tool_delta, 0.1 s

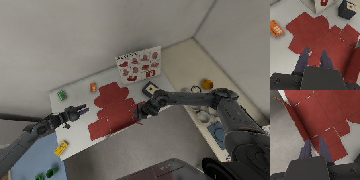R 1 746 104, -44 90 -3, -7 0 100, 22. L -368 751 148, 53 66 53, 78 -13 -62, 32. Base. Camera 966, 0 93 36, 100 0 0

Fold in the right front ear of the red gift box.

R491489509496498517500 L487532509499492508500 B500500500
